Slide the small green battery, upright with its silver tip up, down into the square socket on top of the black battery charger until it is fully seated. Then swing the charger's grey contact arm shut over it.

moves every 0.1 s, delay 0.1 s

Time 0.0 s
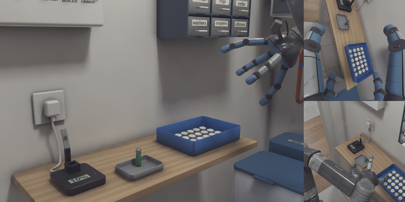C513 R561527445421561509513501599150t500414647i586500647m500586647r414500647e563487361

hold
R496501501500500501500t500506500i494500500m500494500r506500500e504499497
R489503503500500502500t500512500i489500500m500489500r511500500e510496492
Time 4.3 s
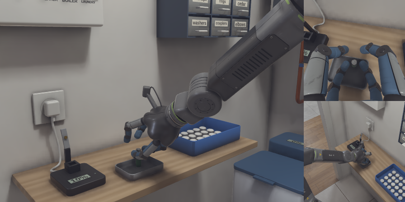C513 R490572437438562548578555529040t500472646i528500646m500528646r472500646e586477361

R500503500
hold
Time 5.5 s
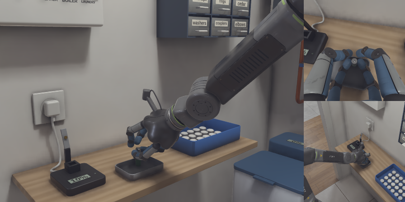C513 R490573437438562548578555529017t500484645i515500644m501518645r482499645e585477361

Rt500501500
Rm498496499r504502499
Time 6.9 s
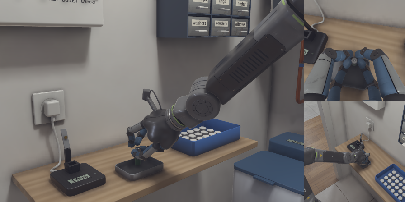C513 R490573437438562548578555529015t500485645i513500644m502517645r483498645e585477361

hold
hold
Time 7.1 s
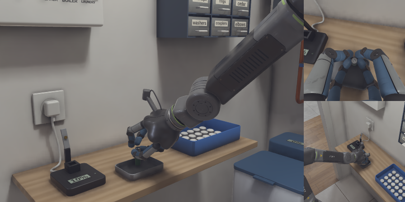C513 R490573437438562548578555529015t500485645i513500644m502517645r483498645e585477361

hold
hold
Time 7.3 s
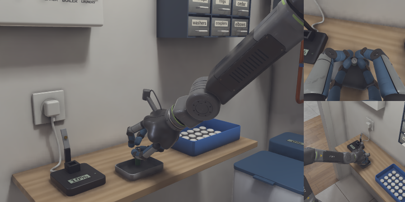C513 R490573437438562548578555529015t500485645i513500644m502517645r483498645e585477361

hold
hold
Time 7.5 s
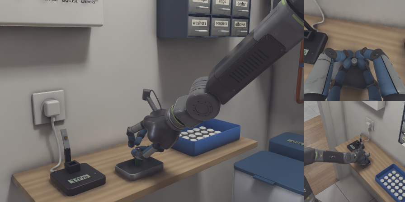C513 R490573437438562548578555529015t500485645i513500644m502517645r483498645e585477361

hold
hold
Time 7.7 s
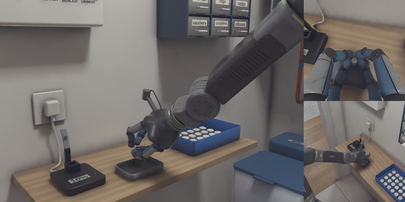C513 R490573437438562548578555529015t500485645i513500644m502517645r483498645e585477361

hold
hold
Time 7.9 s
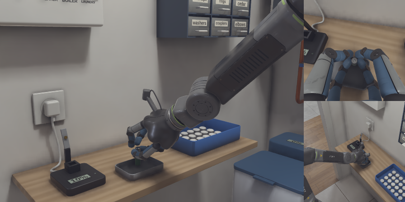C513 R490573437438562548578555529015t500485645i513500644m502517645r483498645e585477361

hold
hold
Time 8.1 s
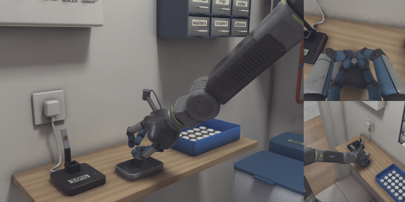C513 R490573437438562548578555529015t500485645i513500644m502517645r483498645e585477361

hold
hold
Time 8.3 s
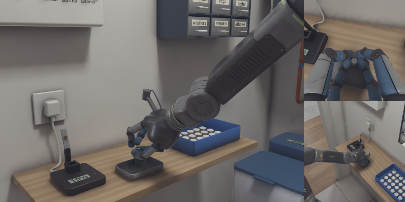C513 R490573437438562548578555529015t500485645i513500644m502517645r483498645e585477361

hold
hold
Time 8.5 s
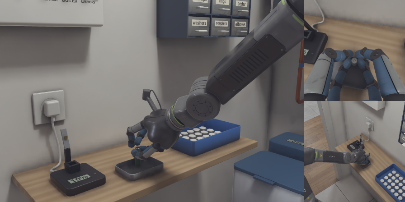C513 R490573437438562548578555529015t500485645i513500644m502517645r483498645e585477361

hold
hold
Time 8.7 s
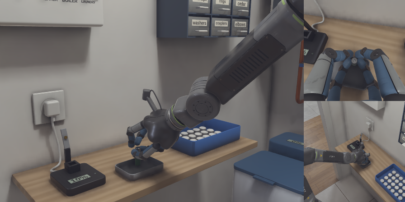C513 R490573437438562548578555529015t500485645i513500644m502517645r483498645e585477361

hold
hold
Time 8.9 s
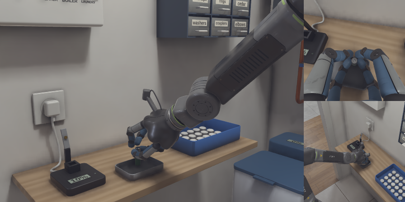C513 R490573437438562548578555529015t500485645i513500644m502517645r483498645e585477361

hold
hold
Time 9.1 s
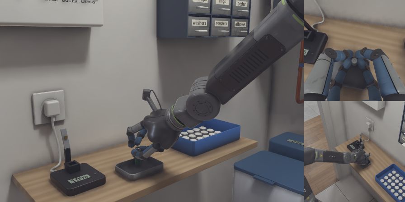C513 R490573437438562548578555529015t500485645i513500644m502517645r483498645e585477361

hold
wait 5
R500493500
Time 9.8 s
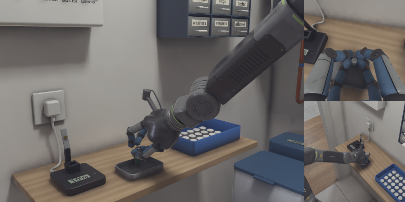C513 R490573437438562548578555529015t500485645i513500644m502517645r483498645e585477361

R500485500
R498473499
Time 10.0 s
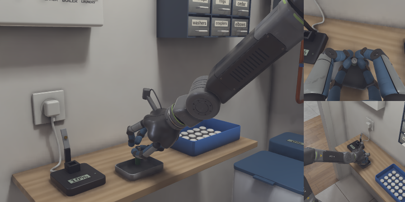C513 R490572437438562548578555529015t500485645i513500644m502517645r483498645e585477361

R493466497500501500500
R480469490500503500500e500505480
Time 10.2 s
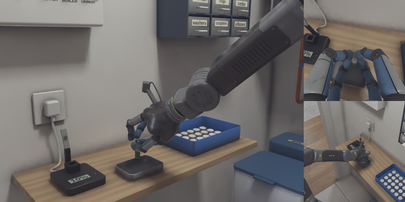C513 R490567437438562548578555529015t500485645i513500644m502517645r483498645e589476362

R466478483500506500500e477516463
R453488476500508500500e458529449
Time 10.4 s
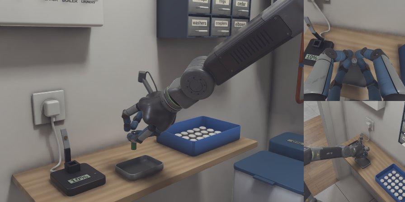C513 R486561435439562549579555527015t500485645i513500644m502517645r483498645e591476360

R448495472499509499500e450538447
R449499473499509499500e451545451
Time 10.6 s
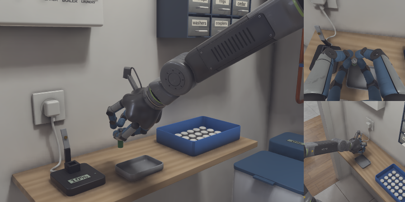C513 R477559430442562553580555523015t500485645i513500644m502517645r483498645e584481351

R451500474499509500500e454549457
R456501480500507500500e460546468
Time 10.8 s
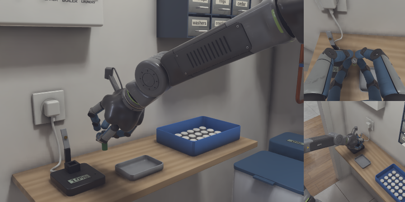C513 R468559426446563556582555517015t500485645i513500644m502517645r483498645e574489341

R462503486499505500500e467538482
R468505494e473526495
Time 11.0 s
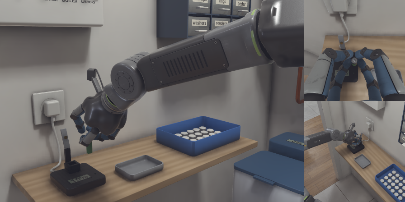C513 R460559422449563558583555513015t500485645i513500644m502517645r483498645e566498334

R473508498e478517503
R482510501e485510504
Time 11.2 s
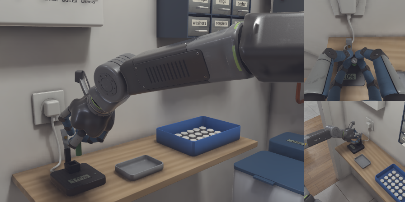C513 R454560421450564558583554512015t500485645i513500644m502517645r483498645e561504333

R491510501e491506503
R497507501e497503501
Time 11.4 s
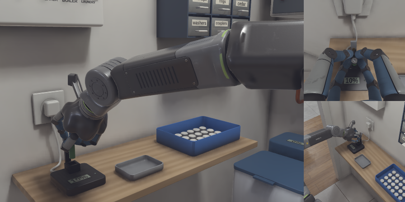C513 R451562421450564558583555512015t500485645i513500644m502517645r483498645e557507333

R499503501e499500500
Re500499500
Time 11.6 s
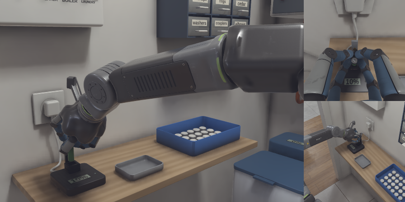C513 R450563421450564558583555512015t500485645i513500644m502517645r483498645e556507334

hold
hold
R501501500
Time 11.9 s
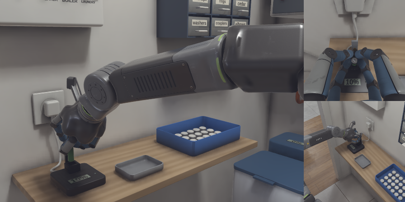C513 R450563421449564558583555512015t500485645i513500644m502517645r483498645e556507334

R502503499
R502504499e499506495
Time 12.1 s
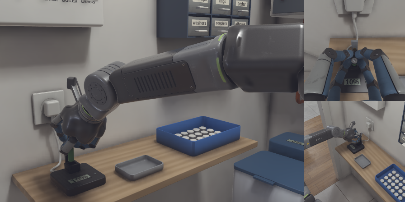C513 R450564421449564558583555512015t500485645i513500644m502517645r483498645e556507334

R501505499e498508494
R500506500
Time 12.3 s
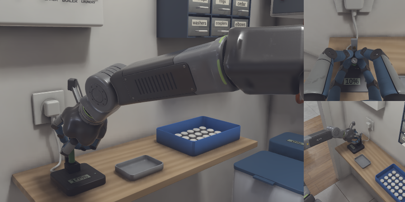C513 R451564421449564558583555512015t500485645i513500644m502517645r483498645e557508333

R500507501
hold
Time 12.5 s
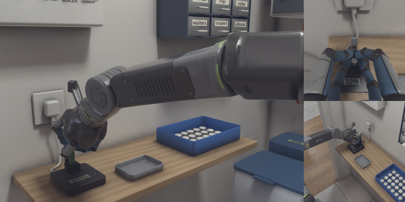C513 R451566421449564558583555512015t500485645i513500644m502516645r484498645e556509332

hold
hold
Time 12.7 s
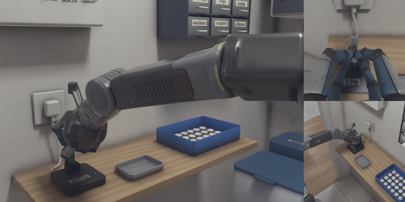C513 R451566421449564558583555512014t500485645i513500644m503515645r485497645e556510332

hold
Rt500498501i502500501m497500500r500503500
R500501500t500494501i507500502m497505501r495503501
Rt500491502i510500503m497508502r492503502
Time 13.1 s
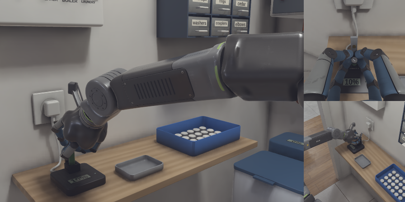C513 R451566421449564558583555512015t500485645i514500644m503516645r484497645e556510332

Ri509500502m497508501r492503501
Rm498506501r494502501
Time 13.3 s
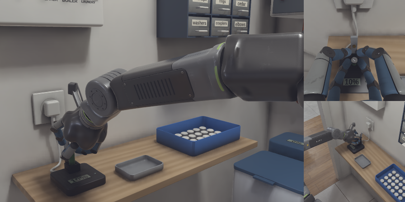C513 R451567421449564558583555512026t500479646i520500646m501521646r479499646e556510332

R500500500m500502500r497500500
Rr499500500
R500499500
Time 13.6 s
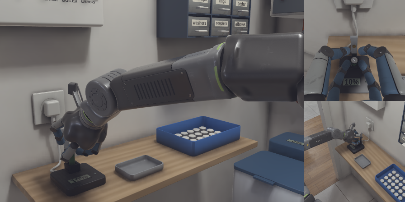C513 R451567421449564558583555512032t500476647i524500647m500524647r475500647e556510332

R500494499
R501489499
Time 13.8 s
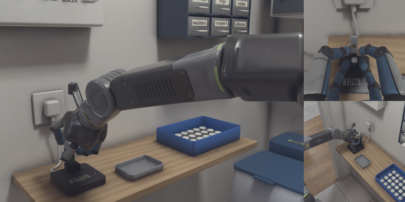C513 R451566421449564558583555512032t500476647i524500647m500524647r476500647e556510332

R501486499
R501487499
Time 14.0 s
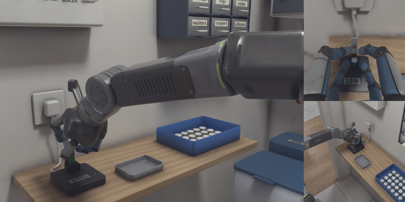C513 R451564421449564558583555512032t500476647i524500647m500524647r476500647e556509332

R500492499
hold
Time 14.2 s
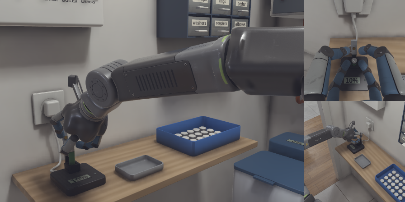C513 R451562420449564558583555512032t500476647i524500647m500524647r476500647e557509332

hold
hold
R500499500498499498500t500503500i497500500m500497500r503500500
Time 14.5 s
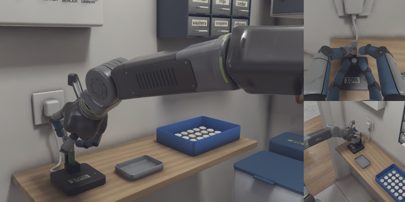C513 R451561420449564558583555512032t500476647i524500647m500524647r476500647e557508332

R500498501496497495500t500506500i495500500m500495500r505500500
R500497501493495492500i495500500m500495500
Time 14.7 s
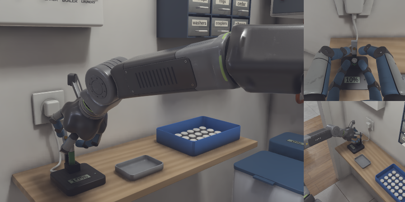C513 R451561420450565557583554512029t500478647i523500647m500523647r477500647e557508332

R499498501492494491500t500506500i494500500m500495500r505500500
R499497501491493490500t500506500i494500500m500495500r505500500
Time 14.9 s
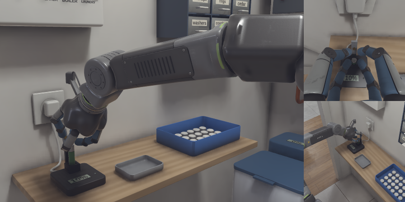C513 R451561420452570552586550512022t500482647i520500647m500520647r480500647e557505336

R499497501491493490500t500506500i494500500m500495500r505500500
R499496502490493490500t500506500i494500500m500495500r505500500
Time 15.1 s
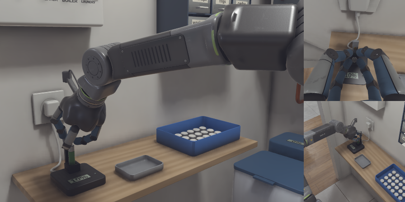C513 R451561420454576546588545514016t500485647i516500647m500517647r482500647e556502340

R499497501490493490500t500506500i494500500m500494500r505500500
R499497502490493490500t500506500i494500500m500494500r505500500
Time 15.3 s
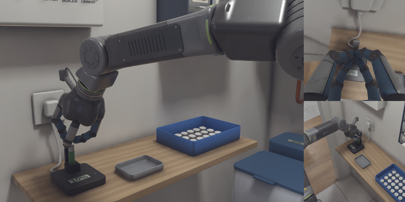C513 R451560420458582539591540515010t500489647i513500647m500515647r485500647e555500345

R500499501491493490500t500506500i494500500m500494500r506500500e492493531
R501503502491495491500i493500499m500494499r506500499e498486540
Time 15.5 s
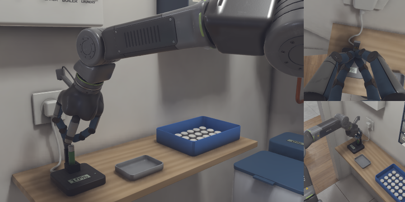C513 R451560421462587532592535517003t500492647i511500648m500511647r488500647e553499350

R500500501493496493500m500493499r506500499e506479548
R499495500496497497500r507500499e509482538
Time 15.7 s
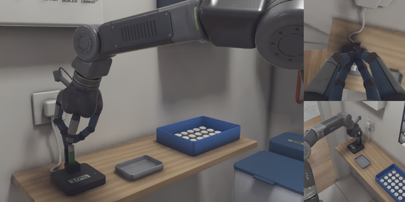C513 R451561421466590526594530518001t500493648i510501649m500510648r489501648e552497357

Rt500507496i490499495m500493496r507500496e507490519
R500502499t500506496m500493496r507500496
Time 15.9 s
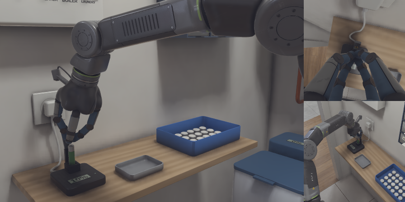C513 R451559421467591524594529519000t500493649i510501649m500509648r490500649e553493366

R500509499t500506497i491500496
R500513500t500506497i490499495m500493496r508499496e496505494
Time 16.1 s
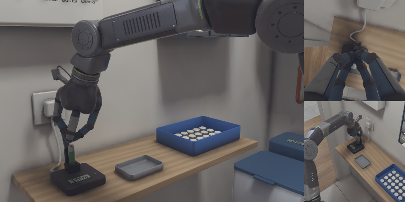C513 R451560421467591524594529520000t500493648i509501649m500509648r490501648e554492367

R499513500i490500495r507500496e495506492
R499513500i491500495e495506492
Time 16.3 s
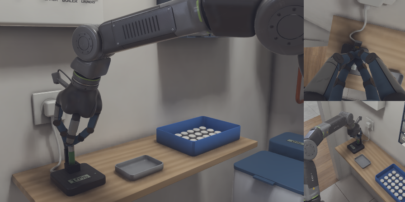C513 R451562421467591524594529520000t500493648i509501649m500508647r490500647e553493366

R500514500t500505497e495506494
R500516499e495506494
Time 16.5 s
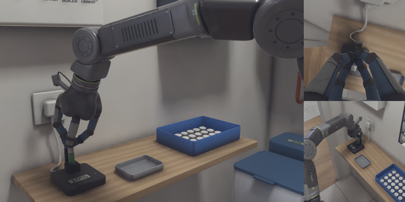C513 R451563421466591524594530520000t500493648i509500649m500508647r491500647e553494365

R501517500m499494497e494507493
R501517500r505502498e495506495
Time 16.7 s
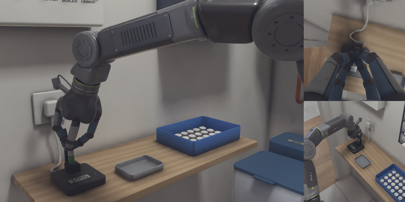C513 R451565420466591524594529520000t500493648i510500648m500508647r491499646e552495364

R501517500
R500516500i491500496m498495498
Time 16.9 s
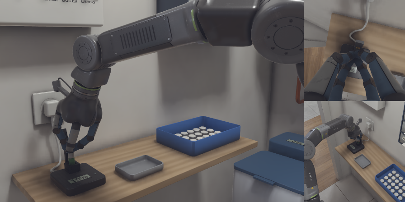C513 R451567421466591524593530520000t500492648i510500648m500507646r491499646e551496362

Rm498496498
Rt500505496i491501495r503503499
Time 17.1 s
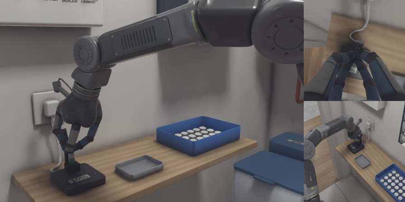C513 R450567421466591524593530520000t500492648i510499649m501506645r492498645e551496362

Rm499497498r502504499
Ri492501496m499498499
R501513499i492501496
R501508499t500505497i492500496r501505500
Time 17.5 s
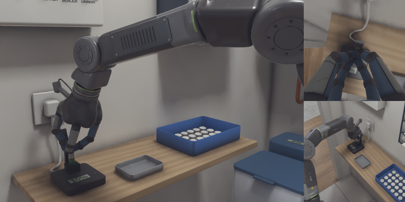C513 R450567421466591524593530520000t500491647i510499648m501506644r492498644e551496362

R501502499i493500496
R501494499
